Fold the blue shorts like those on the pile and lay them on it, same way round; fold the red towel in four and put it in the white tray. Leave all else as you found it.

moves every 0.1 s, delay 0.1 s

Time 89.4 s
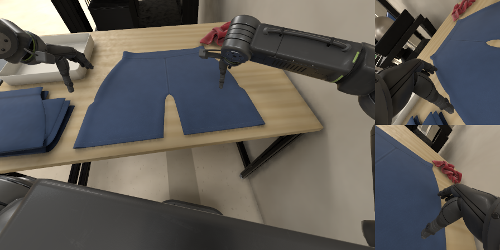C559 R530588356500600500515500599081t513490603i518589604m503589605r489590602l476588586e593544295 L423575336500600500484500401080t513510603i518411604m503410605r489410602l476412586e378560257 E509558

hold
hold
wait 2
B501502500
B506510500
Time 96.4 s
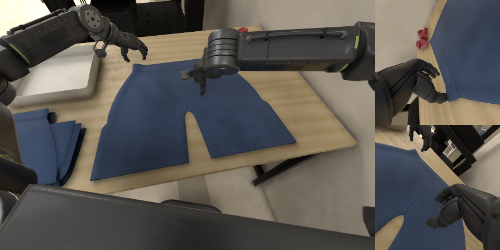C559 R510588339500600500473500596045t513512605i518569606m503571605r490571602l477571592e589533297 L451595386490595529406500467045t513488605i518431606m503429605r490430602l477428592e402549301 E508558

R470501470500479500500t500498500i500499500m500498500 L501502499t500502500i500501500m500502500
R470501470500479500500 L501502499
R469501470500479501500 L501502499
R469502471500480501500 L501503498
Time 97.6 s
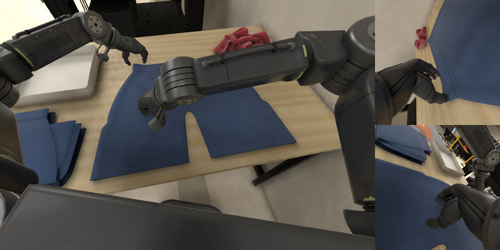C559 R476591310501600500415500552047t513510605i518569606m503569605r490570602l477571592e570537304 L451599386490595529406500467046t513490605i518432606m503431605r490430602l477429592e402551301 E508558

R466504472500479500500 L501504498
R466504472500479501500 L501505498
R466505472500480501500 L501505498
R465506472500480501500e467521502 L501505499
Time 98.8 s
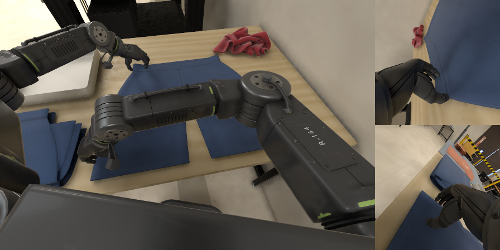C559 R443605285500600500400500490047t513510605i518569606m503569605r490570602l477571592e539562302 L451605387490595529406500467046t513490605i518432606m503431605r490430602l477429592e403553301 E508558

L501500498
hold
hold
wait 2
R501499498500499500500
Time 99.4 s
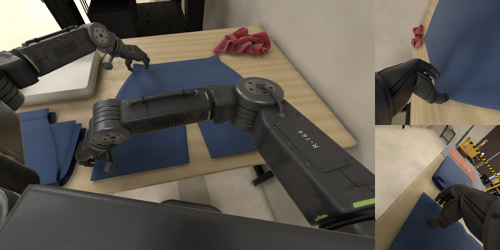C559 R442606284500600500401500489047t513510605i518569606m503569605r490570602l477571592e539563302 L451606386490595529406500467046t513490605i518432606m503431605r490430602l477429592e403553301 E508558

R502499498 L501499499
hold
hold
hold
hold
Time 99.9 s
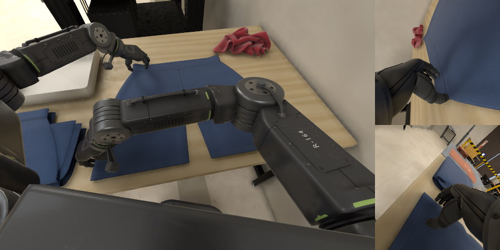C559 R443606284500600500401500489047t513510605i518569606m503569605r490570602l477571592e539563302 L451606386490595529406500467046t513490605i518432606m503431605r490430602l477429592e403553301 E508558

R500502499 L502502499
R500504499 L504504499
R500505499501501500500 L505504499
R501504499 L505503499
R501501499 L504501499
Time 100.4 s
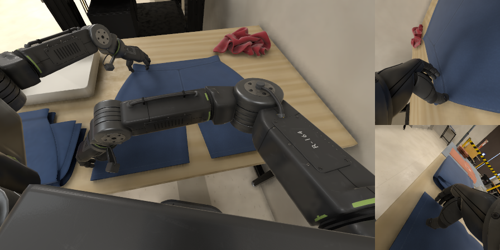C559 R442607284500600500401500489047t513510605i518569606m503569605r490570602l477571592e539564301 L452607387490595529406500467046t513490605i518432606m503431605r490430602l477429592e404554301 E508558

hold
hold
hold
R501500499 L501500499
R501501499
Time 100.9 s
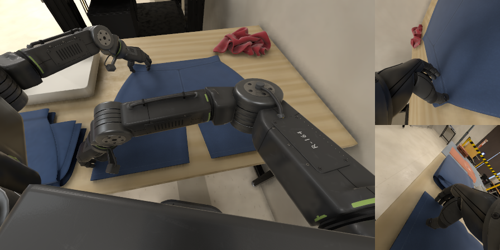C559 R442607284500600500401500489047t513510605i518569606m503569605r490570602l477571592e539564301 L452608387490595529406500467046t513490605i518432606m503431605r490430602l477429592e404554302 E508558

L500500499
L500500499
hold
L501500499i500499500
R501500499
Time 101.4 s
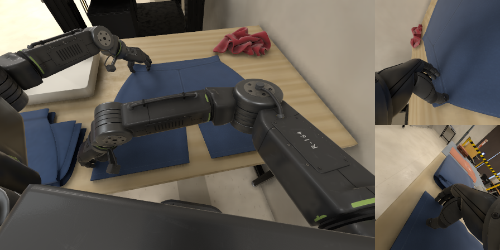C559 R443608284500600500401500489047t513510605i518569606m503569605r490570602l477571592e539564301 L452608387490595529406500467046t513490605i518431606m503431605r490430602l477429592e404554302 E508558

L501500500
hold
R500500499
L500500499
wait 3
R501500499 Li500499499
hold
R501501499 L501501499
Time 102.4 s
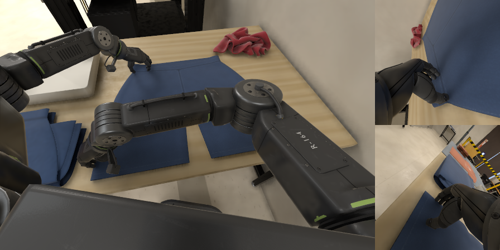C559 R442608284500600500401500489047t513510605i518569606m503569605r490570602l477571592e539564301 L452608387490595529406500467047t513490605i518431605m503431605r490430602l477429592e404554302 E508558

hold
Li500500501
R501500499 L501501500
R501501499
hold
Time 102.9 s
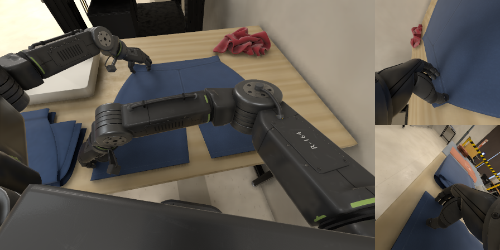C559 R442609284500600500401500489047t513510605i518569606m503569605r490570602l477571592e539564302 L452609387490595529406500467046t513490605i518431605m503431605r490430602l477429592e404554302 E508558

hold
L500501499
R501501500
hold
hold
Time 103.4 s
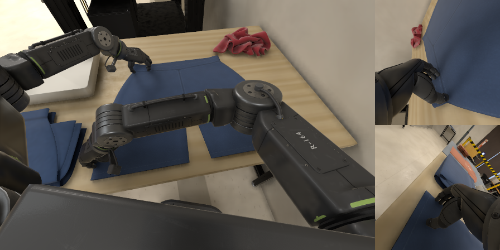C559 R442609284500600500401500489047t513510605i518569606m503569605r490570602l477571592e539565302 L452608387490595529406501467046t513490605i518431605m503431605r490430602l477429592e404554302 E508558

hold
R500501499t499500500 L500502500
R500502499
hold
hold
R501502500
L500503500
hold
Rt499500499i500500499m500501500 L500502500
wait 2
Rt500505500i500495500m500495500r500495500l500496500 Lt500495500i500505500m500505500r500505500l500504500
Rt500506501
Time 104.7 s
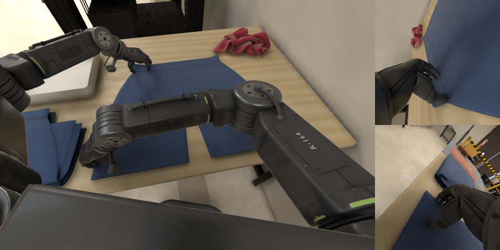C559 R442609285500600500401500489047t513510604i518569605m503569605r490569602l477571592e539565302 L452609387490595529406501467046t513490605i518431605m503431605r490431602l477429592e404555302 E508558

Ri500495501r500495500l500496500 Lm500505500r500505500l500504500
R500502499i500496500m500496500r500495500l500496500 Lt500496500i500505500m500505500r500505500l500504500
Rt500505500i500496500m500496500r500495500l500496500 Lt500496500i500505500m500505500r500505500l500504500
R500502499i500495500m500496500r500495500l500496500 Lt500496500m500505500r500505500l500504500
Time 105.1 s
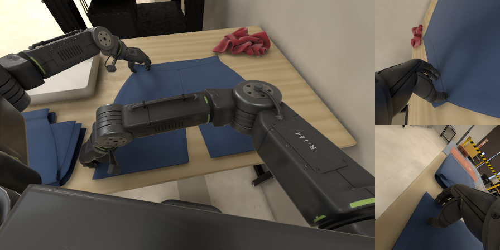C559 R442609284500600500401500489039t513512605i518563605m503564605r490563602l477565592e538565302 L452609387490595529406501467037t513485605i518433605m503438605r490437602l477435592e404555302 E508558

Ri500496500m500496500r500495500l500496500 L499503499t500495500i500505500m500505500r500505500l500504500
Ri500496500m500496500r500495500l500496500 Lt500495500m500505500r500505500l500504500
Rt500506500i500495500m500496500r500495500l500495500 Lt500495500i500505500m500505500r500505500l500505500
Rm500496500r500495500l500495500 Lt500494500i500501500m500505500r500505500l500505500
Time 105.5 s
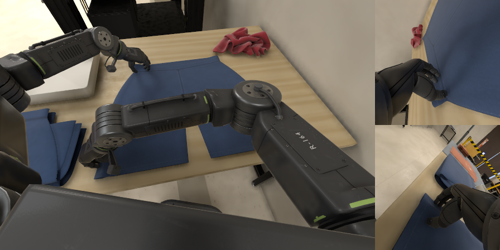C559 R442609284500600500401500489035t512512605i518559605m503560605r490557602l477561592e538565302 L452609387490595530406501467030t513482605i517434606m504443605r490443602l477439592e404555302 E508558

Rt500507500i500495500m500496500r500495500l500495500 Lt500494500m500505500r500505500l500505500
Rt501508499i500495500m500496500r500495500l500495500 Lt500494500m500505500r500505500l500505500
R500501500i500495500m500496500r500494500l500495500 L500503500t500493500i500501500m500506500r500505500l500505500
Rt501508499i500495500m500495500r500494500l500494500 Lt500493499m500506500r500505500l500506500
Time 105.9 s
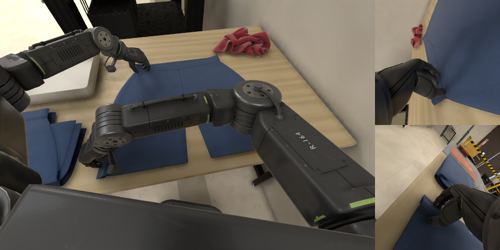C559 R442609284500600501401500489028t512514605i517554605m503555605r490551602l477555592e538565302 L452609387490595530406501467023t513477605i517433605m504449606r490449602l477445592e404555302 E508558

Rt501507500i500495500m500495500r500494500l500494500 Lt500492499i500501500m500506500r500505500l500506500
R501502499t501506500i500495500m500495500r500494500l500494500 Lt500493499m500506499r500505500l500506500
Rt501507500i500494500m500495500r500494500l500494500 Lt500494499m500506499r500506500l500506500
Rt501508500i500494500m500495500r500494499l501494500 Lt500494499m500507499r500506500l500506500
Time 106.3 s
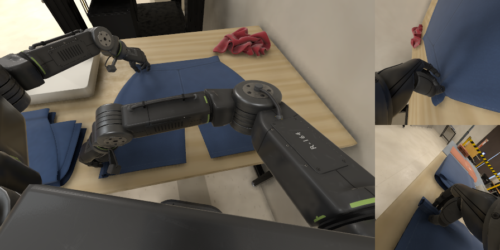C559 R442609285500600501401500489017t511519605i517547606m503549605r489544603l476547592e538565302 L452609387490595529406501467014t513471605i517433605m503455606r490456602l476453592e404555302 E508558

Rt501504500i500494499m500495500r500495499l501494500 Lt500493499r500506500l501506500
Ri500493498m500495500 Lt500496499i500501500m500503498r500496500l500501500
Rm500495500 Lt501490497i500504500m501504497r500492499l501493500
Rm500495500 Lt501486495i500507499m501506497r500493500l500493500
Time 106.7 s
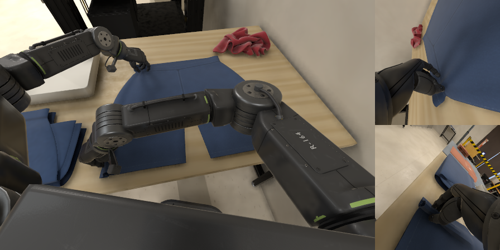C559 R442609285500600501401500489010t511520605i518541605m503544605r489539602l477541592e538565302 L452609387490595530406501467012t512470605i517434605m503457607r489460603l477459592e404555303 E508558

Rt502509498i500501500m500499499 Lt501485495
Rt502514497i500498499m500499498 Lr500499500
Rt503519496i499496498m501498498 L500502499t501488496
Ri499495498
